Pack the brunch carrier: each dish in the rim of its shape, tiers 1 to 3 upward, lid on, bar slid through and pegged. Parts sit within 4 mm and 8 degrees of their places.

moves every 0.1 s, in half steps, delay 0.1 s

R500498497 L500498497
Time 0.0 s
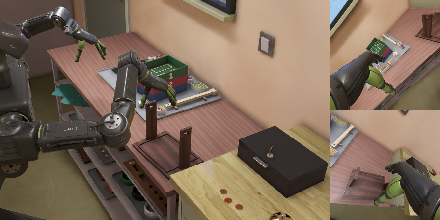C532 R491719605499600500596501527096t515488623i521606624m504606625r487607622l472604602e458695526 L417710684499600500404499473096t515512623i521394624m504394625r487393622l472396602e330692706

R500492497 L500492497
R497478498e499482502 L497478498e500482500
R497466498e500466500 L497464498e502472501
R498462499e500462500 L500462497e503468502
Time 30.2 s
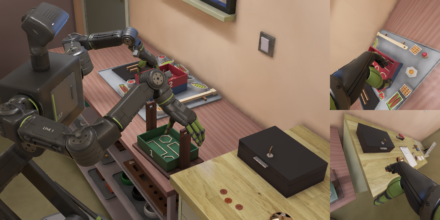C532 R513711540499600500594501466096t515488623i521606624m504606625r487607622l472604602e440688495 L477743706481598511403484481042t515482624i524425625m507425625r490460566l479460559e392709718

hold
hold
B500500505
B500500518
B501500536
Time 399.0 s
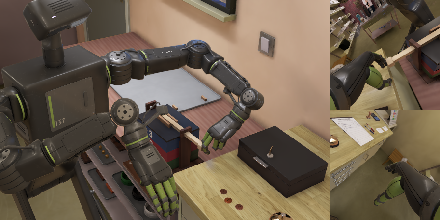C532 R492688446500600501564501423096t515488623i521606624m504606625r487607622l472604602e406665444 L540737559486599510583506555043t516483624i524424626m506425625r490460566l479461559e527674622

L477498528
L482498521
L488498516
L492498507
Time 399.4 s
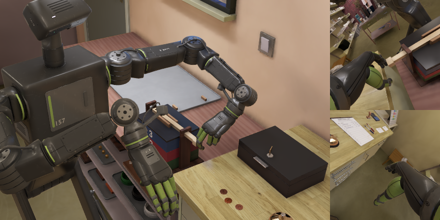C532 R492688446500600501564501423096t515488623i521606624m504606625r487607622l472604602e406665444 L536737564486599510583506555043t516483624i524424626m506425625r490460566l479461559e523673628

L496498502
hold
hold
L496498502
L494496505
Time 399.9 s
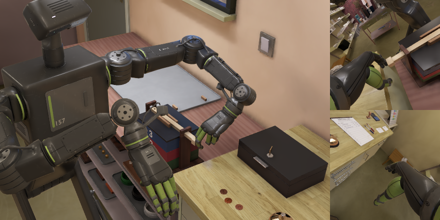C532 R492688446500600501564501423096t515488623i521606624m504606625r487607622l472604602e406665444 L535737565486598510583506555043t516483624i524424626m506425625r490460566l479461559e523673629

L492496507
L491498509
L490498510
L490498510
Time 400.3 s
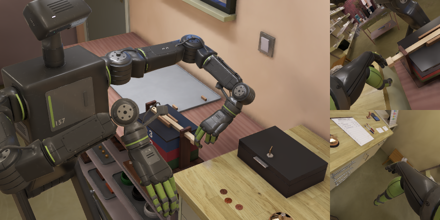C532 R492688446500600501564501423096t515488623i521606624m504606625r487607622l472604602e406665444 L534737567486598510583506555043t516483624i524424626m506425625r490460566l479461559e522673630

L491498509
L491496509
L491496509
L491498509
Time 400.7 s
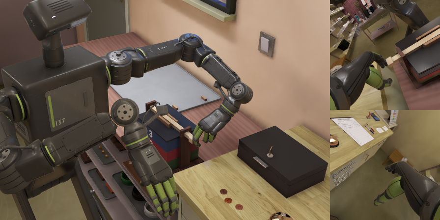C532 R492688446500600501564501423096t515488623i521606624m504606625r487607622l472604602e406665444 L533737569486598510583506555043t516483624i523424626m506425625r490460566l479461559e520673632

L491498509
L490498510
L490498510
L491496509
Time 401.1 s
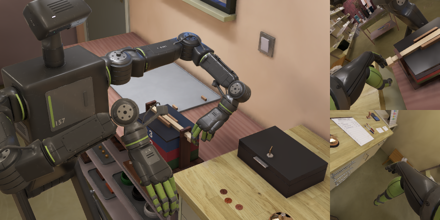C532 R492688446500600501564501423096t515488623i521606624m504606625r487607622l472604602e406665444 L531737571486598510583506555043t516483624i523424626m506425625r490460566l479461559e519672634

L491496509
L491498509
L490498510
L490498510
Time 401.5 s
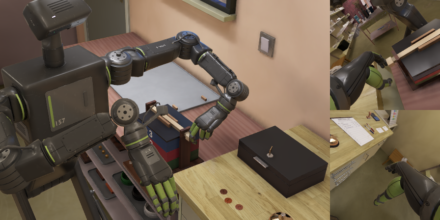C532 R492688446500600501564501423096t515488623i521606624m504606625r487607622l472604602e406665444 L530737573486598510583506555043t516483624i523424626m506425625r490460566l479461559e518672636

L491498509
L492498507
L494496505
hold
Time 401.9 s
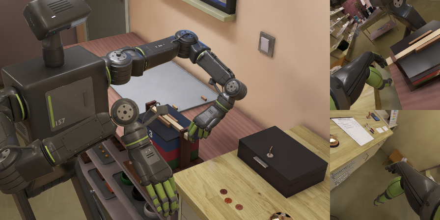C532 R492688446500600501564501423096t515488623i521606624m504606625r487607622l472604602e406665444 L529737574486598510583506555043t516483624i523424626m506425625r490460566l479461559e516671637

L497498500
L497498500
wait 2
L500496497
L503490492
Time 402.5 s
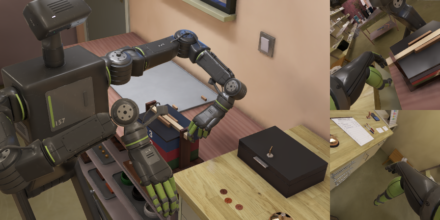C532 R492688446500600501564501423096t515488623i521606624m504606625r487607622l472604602e406665444 L529736575486598510583506555043t516483624i523424626m506425625r490460566l479461559e516671638

L505478489
L504474491
L502474494
L500482497
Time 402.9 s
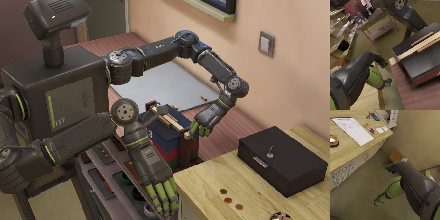C532 R492688446500600501564501423096t515488623i521606624m504606625r487607622l472604602e406665444 L530733573486598510583506555043t516483624i523424626m506425625r490460566l479461559e517671636

L498490499
hold
hold
hold
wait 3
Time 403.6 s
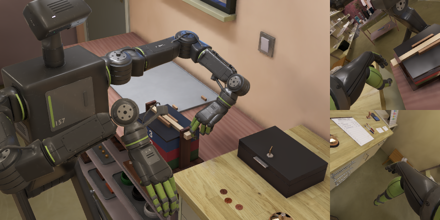C532 R492688446500600501564501423096t515488623i521606624m504606625r487607622l472604602e406665444 L530731572486598510583506555043t516483624i523424626m506425625r490460566l479461559e517671636

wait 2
L501496496497502498500t499496501i500506500m500505500
L505492486494506495500
L512488477490512490500t500496501i500506500m500505500
L518486469487516488500t500495500i500504500m500504500
L525484462483520485500t500498500i500502500m500501500
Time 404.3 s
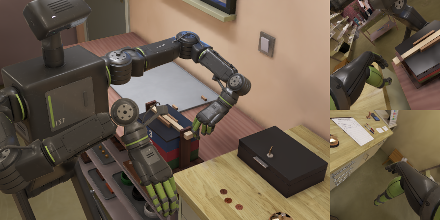C532 R492688446500600501564501423096t515488623i521606624m504606625r487607622l472604602e406665444 L533730569490599506586505551034t515479625i523430626m506429625r490460566l479461559e519672635

L528480458479524485500t500493498i500504499m500503499r500500499l500500499
L525482462481522486500t500499500i500501500m500501500r500500501l501500500
L522484466482518487500t500494499i500503499m500503499r500500499
L515488476487514491500t501491498i500504499m500504499r500500497l500499498
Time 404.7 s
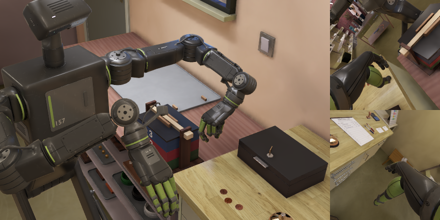C532 R492688446500600501564501423096t515488623i521606624m504606625r487607622l472604602e406665444 L539727560500600493594502535025t515474624i524434625m506432625r490460566l479461559e522672629

L508492486492510494500t500500501i500499500m500500501r499500500l500500501
L503494492t500503501m500498501r500500501l500500501
hold
Lm500499500
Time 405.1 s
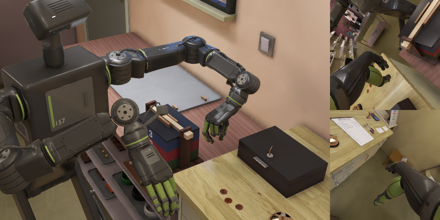C532 R492688446500600501564501423096t515488623i521606624m504606625r487607622l472604602e406665444 L542725556504599486596500528023t515472624i524434625m506433625r490460565l479461559e524672627

hold
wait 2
B500500502
B500500508
B500500518
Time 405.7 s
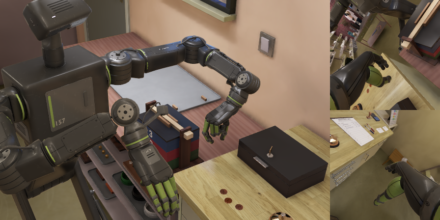C532 R492688446500600501565501424096t515488623i521606624m504606625r487607622l472604602e406665444 L542725556504599486596500528026t515474625i524433625m506432626r490460566l479461560e524672627

B500499527
L496498502 B500499536
B500499544
B500499551
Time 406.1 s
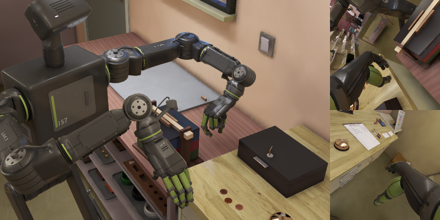C532 R502688455500600501571501430096t515488623i521606624m504606625r487607622l472604602e415665444 L542725569506599487593500537026t515474625i524433625m506432626r490460566l479461560e518672636

B500499558
B499498564
B499498569
B500498573
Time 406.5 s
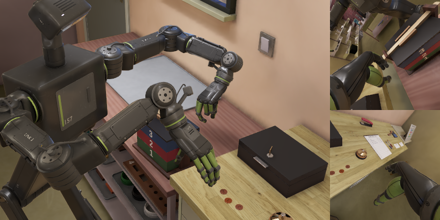C532 R519688474499600501583501444096t515488623i521606624m504606625r487607622l472604602e435665447 L537725593508599488584500554026t515474625i524433625m506432626r490460566l479461560e502672654

R496498499 B500498576
B500498578
B500499580
B500499580
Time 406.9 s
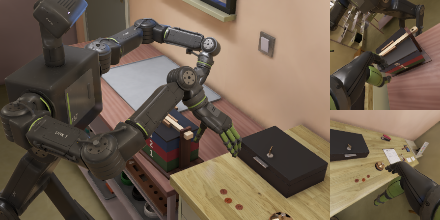C532 R535688502499600500594501466096t515488623i521606624m504606625r487607622l472604602e459665456 L524725622511599490569500572026t515474625i524433625m506432626r490460566l479461560e477672672

B499498578
B499498576
B500498573
B500498568
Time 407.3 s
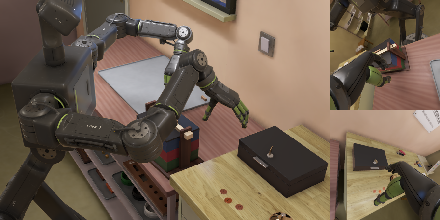C532 R544688534499600500599501489096t515488623i521606624m504606625r487607622l472604602e481665471 L505725648513599493550500586026t515474625i524433625m506432626r490460566l479461560e447672685

B500499563
B500499557
B500499550
B500499542
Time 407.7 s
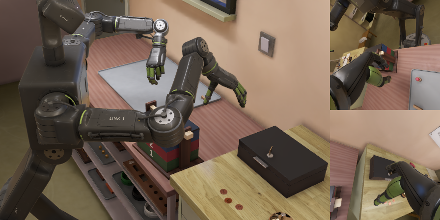C532 R546688560499600500600501508096t515488623i521606624m504606625r487607622l472604602e497665487 L486725664514599495533500594026t515474625i524433625m506432626r490460566l479461560e420672690

B500499534
B500499526
B500500517
hold
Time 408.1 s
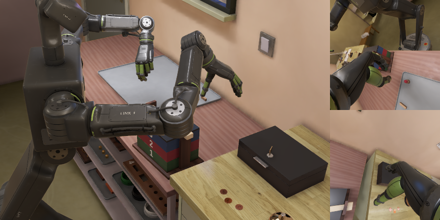C532 R545688573499600500598501518096t515488623i521606624m504606625r487607622l472604602e504665497 L475725671514599497524500597026t515474625i524433625m506432626r490460566l479461560e406672691

hold
hold
hold
hold
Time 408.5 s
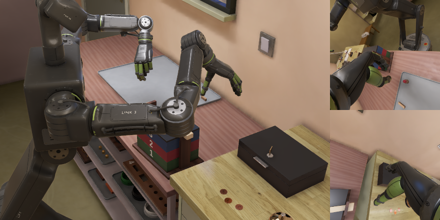C532 R545688574499600500598501518096t515488623i521606624m504606625r487607622l472604602e505665498 L475725672514599497523500597026t515474625i524433625m506432626r490460566l479461560e404672691

hold
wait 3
L501508498
L503522500
L508542503
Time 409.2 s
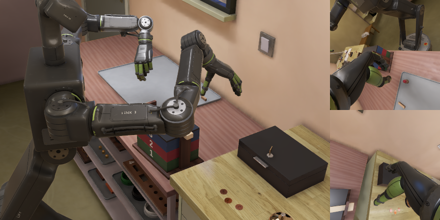C532 R545688574499600500598501518096t515488623i521606624m504606625r487607622l472604602e505665498 L475726672514599497523500597026t515474625i524433625m506432626r490460566l479461560e404673691

L512560504
L514576505
L515584506
L515584506
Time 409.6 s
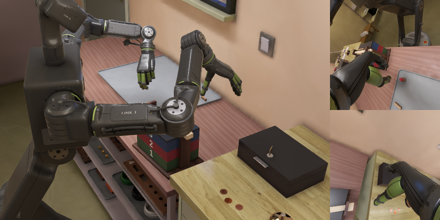C532 R545688574499600500598501518096t515488623i521606624m504606625r487607622l472604602e505665498 L477739673514599497523500597026t515474625i524433625m506432626r490460566l479461560e408675691

L514576505
L512558504
L508542503
L502524501
